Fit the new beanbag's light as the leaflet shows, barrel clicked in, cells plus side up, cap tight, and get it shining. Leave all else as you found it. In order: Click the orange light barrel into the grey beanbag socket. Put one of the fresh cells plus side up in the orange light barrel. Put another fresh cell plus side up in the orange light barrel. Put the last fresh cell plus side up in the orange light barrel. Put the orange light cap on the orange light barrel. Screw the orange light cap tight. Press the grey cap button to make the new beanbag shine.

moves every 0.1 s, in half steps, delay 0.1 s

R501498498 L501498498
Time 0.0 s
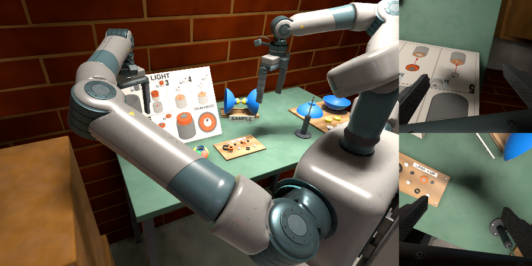C533 R573611484500600500573500568128e657533475 L440616444500600500427500432128e449562361

R501496498 L501496498
R501488498e495490502 L501488498e500492504
R501476498e495478502 L501476496e500480504
R501462496e495464502 L501462496e500468504
R501452496e495454502 L501452496e500458504
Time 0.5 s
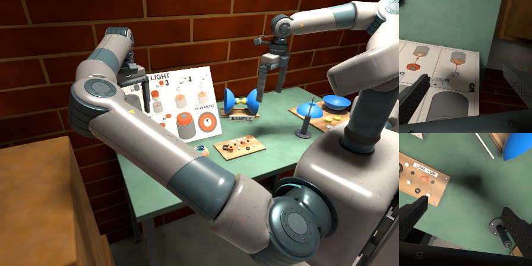C533 R573609484500600500573500568128e657531475 L440614445500600500427500432128e449560361

R500442496e493446502 L501442498e502450505
R499432497e494442500 L501432498e504444508
R501434498e494444500 L501436498e504446506
R501440498e496446500 L501442496e502448505
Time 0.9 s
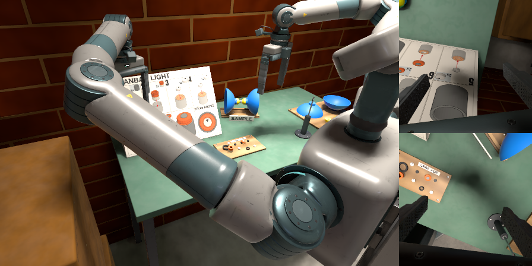C533 R573600484500600500573500568128e657523475 L440605445500600500427500432128e449552361

R501446496e495448502 L501446496e500452504
R501446498e495448502 L501446496e500450504
R501446498e495448502 L499444497e502450505
R501448498e495450502 L499448497e502452505
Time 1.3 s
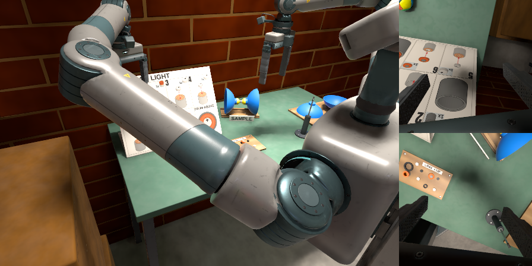C533 R573590484500600500573500568128e657513474 L440595444500600500427500432128e449542361

R501450496e494450504 L501450498e500454506
R501448496e494448504 L501450496e500452504
R500446496e494446504 L501446496e500450504
R499444497e493446502 L501444496e500450504
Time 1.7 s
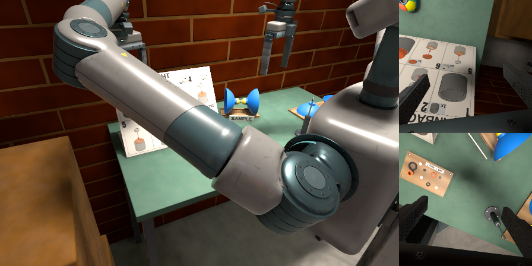C533 R573581484500600500573500568128e658504475 L440586445500600500427500432128e449533361

R501444498e493448502 L501444496e502452507
R501446498e495450502 L501448498e502452507
R501446496e495450502 L501446498e502452507
R501450496e494450504 L501450498e502452507
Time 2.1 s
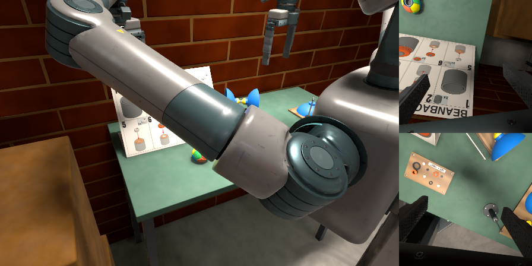C533 R573572484500600500573500568128e657495474 L440577444500600500427500432128e449524361

R501448496e494448504 L501448496e500452504
R501446498e493446502 L501446496e500450504
R499446497e493446502 L501446496e500450504
R500452496e492450504 L501452496e500454504
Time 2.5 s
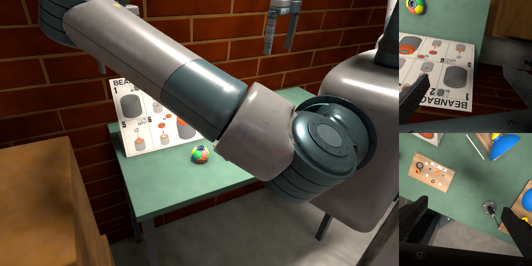C533 R573563484500600500573500568128e658486475 L440568445500600500427500432128e449515361

R501464496e493458506 L500464496e498462506
R501476496e493472506 L499478497e498476506
R501488498
L501496498
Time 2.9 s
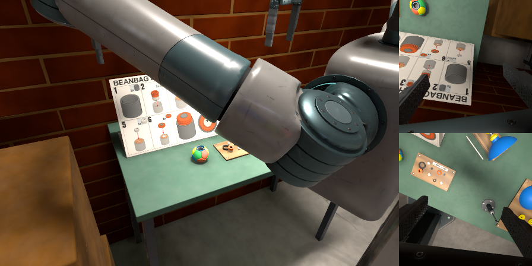C533 R573556484500600500573500568128e657478475 L440561444500600500427500432128e449507360

hold
hold
hold
B496500500
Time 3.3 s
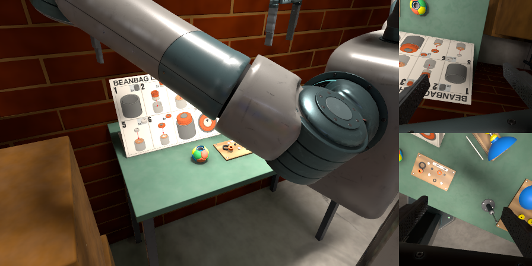C533 R573556484500600500573500568128e657478475 L440561445500600500427500432128e449507361

B485500500
B470500500
L509490488 B457500500
B453500500
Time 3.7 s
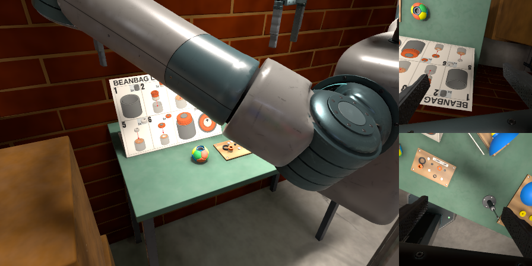C533 R578557479501600499573500568128e662478470 L445562439500600499427500432128e453507355

B457500500
B469500500
B485500500
hold
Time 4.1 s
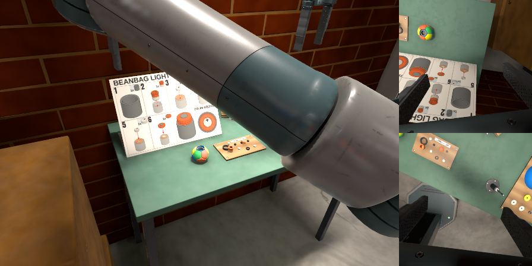C533 R592555463499600500573500568128e674478457 L459559424499600501427500432128e466507343

hold
hold
hold
hold
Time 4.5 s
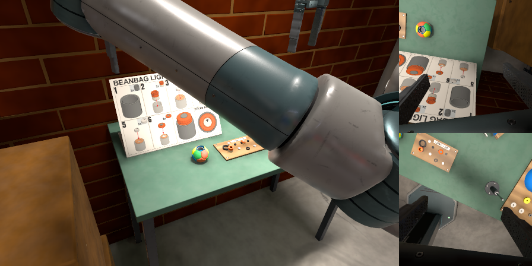C533 R589557467501600499573500568128e674478457 L456562428500600499427500432128e466507343

hold
hold
hold
hold
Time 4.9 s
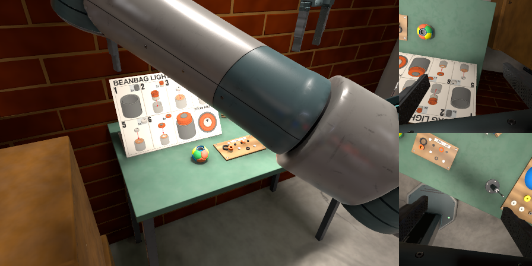C533 R590556465500600500573500568128e675478457 L457561426500600500427500432128e466507342

hold
hold
hold
R501498496 L501498496 B500500502
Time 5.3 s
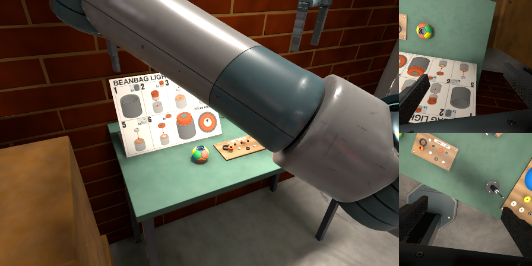C533 R590556466500600500573500568128e674478457 L457561426500600500427500432128e466507342

B500500511
B500500524
B500500537
B500500548
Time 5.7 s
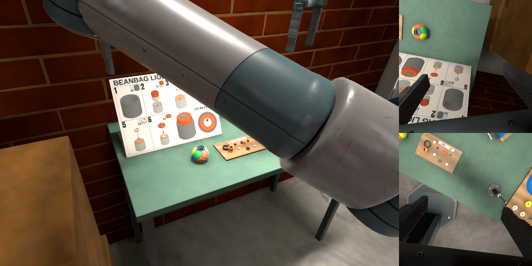C533 R583556465500600499570500572128e670478459 L453561419500600499430499428128e466507337

B500500558
B500500566
B500500572
B500500575
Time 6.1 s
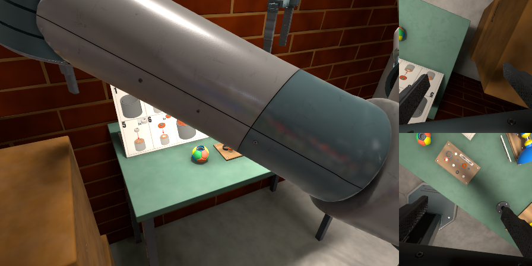C533 R559556457500600500556500583128e647478467 L438561388500600500445500417128e466507312

B500500575
B500500573
B500500569
B500500562
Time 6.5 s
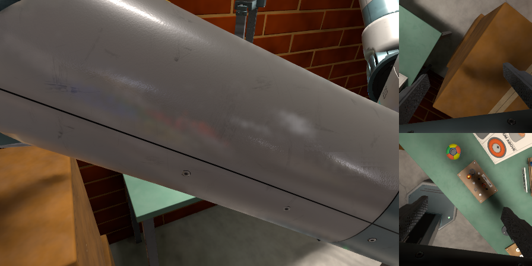C533 R531556442500600500536500593128e615478471 L429561348500600500465500407128e474507280

B500500552
B500500541
B500500529
B500500516
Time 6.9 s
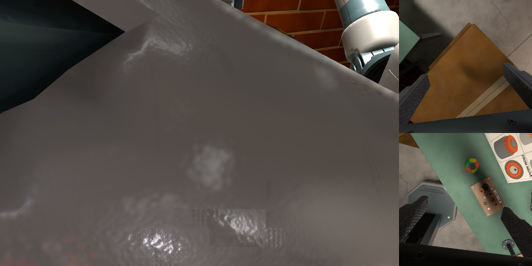C533 R516556429500600500522500598128e592478470 L429561321500600500479500402128e483507259

hold
hold
hold
hold
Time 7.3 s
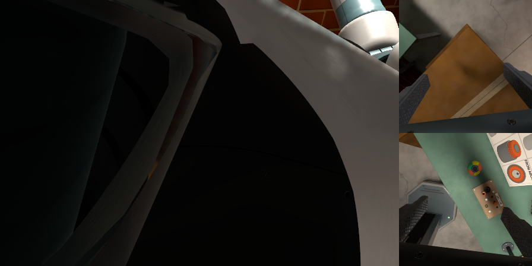C533 R514556428500600500520500598128e588478469 L429561318500600500480500402128e485507255

hold
hold
R511508504500506500460 L511504510501496496460
R521518512500514500460 L523512525503492491460
R536534524500526500460 L539522551507486481467
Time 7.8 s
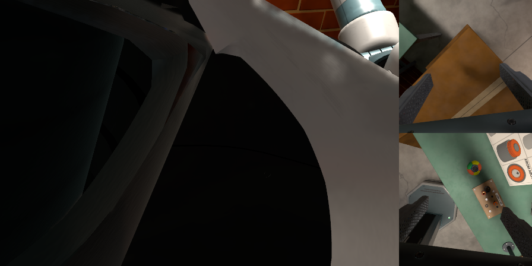C533 R515557428500600500522500598111e588478470 L430562319501600500481501402101e485507255

R546546532500534500461 L551530568509480476500
R554556537500540500500 L561536582511476470500
R558560539500542500500 L565538588512474468500
R560562539500544500500 L567538591514474467500
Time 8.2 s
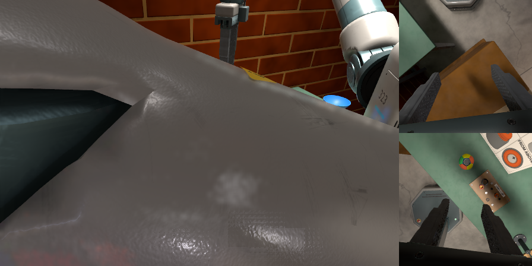C533 R522565434500600500541500591056e595482474 L438567331516599507494508400088e482511261

R560562539500546500500 L567538591514474467500e482544542
R560562539500546500500 L567540589514474467500e484544537
R560562539503544499500 L567538591514474467500e485546535
R562562540503544499500 L567538591515474465500e487552529
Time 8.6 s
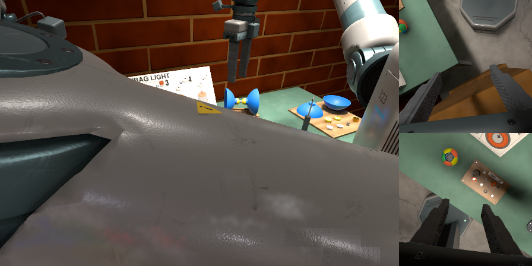C533 R532576442500600499564501576056e605490481 L449574348533593518512515402084e480518268

R560560539503544499500 L565538590515474465500e484560530
R560560539501546498500 L561540589514472467500e487560525
R560560539501546498500 L561542589513472466500
R557562536500544500500e556568521 L560544586513472466500
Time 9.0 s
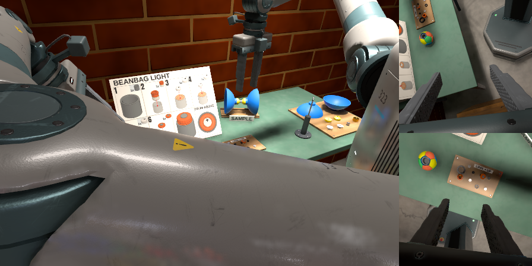C533 R542588449500600499583500556056e616502487 L459581364546583532531518407084e477527272

R553562535502544501500e551556512 L558546585514474467500
R545562529503544499500 L558550585514476469500
R538562525503544499500 L558556585512478473500
R527562519501544498500 L558564585512480474500
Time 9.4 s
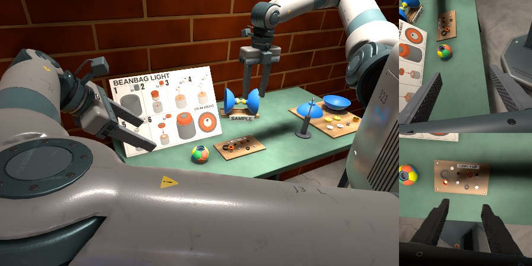C533 R551599455500600499595500532056e626513490 L469590380556570545548517414084e475539275

R519562513501544498500 L556568585510480478500
R508562507502546501500 L554572584510482478500
R499564502502546501500 L555574582510482478500e506582541
R489564496502544501500 L553578582510482478500e511582540
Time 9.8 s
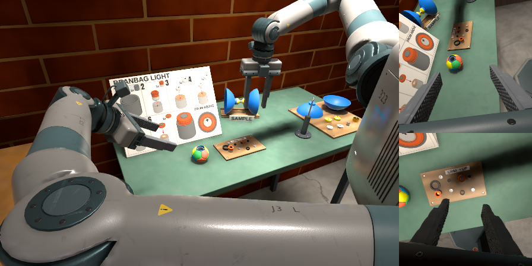C533 R553610458500600500600500505056e627515491 L479602396559559555560514421084e475552280

R482562491500542500500 L551576576508482479500
R477552487500536500500 L542566565507484481500
R478542485500530500500 L534552551507486486500
R478534485502526501500 L528542540506488489500
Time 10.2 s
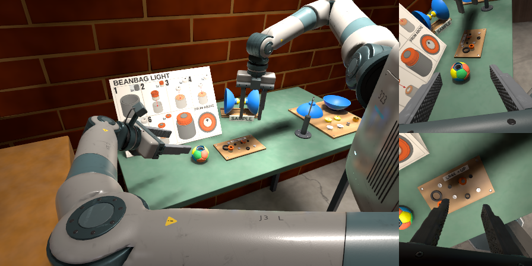C533 R550621457501600500598499481056e622527495 L486615409560549564569509428084e477566287

R480532486502524501500 L527538538506490489500
R476536485502526501500e481710499 L529542543504490489500
R472540483500528500500e469694486 L531548548505490487500
R465542479502528501500e453658478 L532550550505488487500
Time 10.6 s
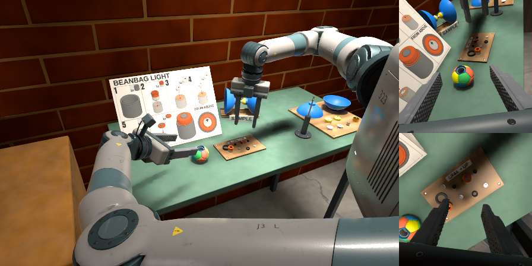C533 R545627455500600500594500466056e619557497 L491623417559542569574507433084e480575291

R457546471502532501500e443638475 L536556554507488486500
R452550469502534501500e438602477 L537560556508486484500
R457544471502530501500e445568482 L534554551506488485500
R467532479500522500500e459538489 L526540539504490489500
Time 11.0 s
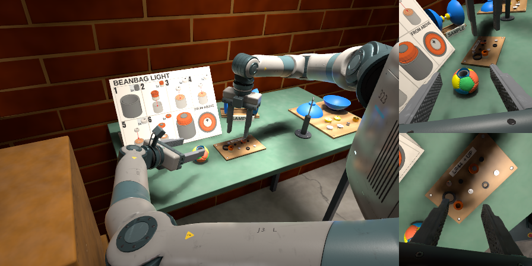C533 R538636450500600500586500448056e611581493 L497633427558534574579502438084e485587297

R481518487500514500500e476516495 L517520523
Re490508498
hold
L501498496500498500500
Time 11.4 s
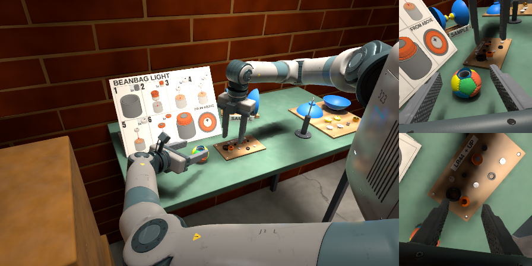C533 R534639448501600500581499441056e605585492 L499637431556531577581500441084e489593301

hold
hold
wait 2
R503496497 L503496497
L504494495
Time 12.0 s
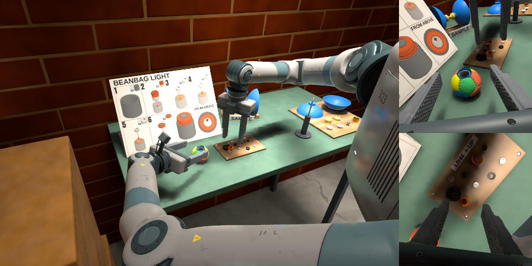C533 R534640448501600500581499441056e605585492 L499637431556531577581500441084e489593301

R503496497
hold
hold
R501514498500500500478
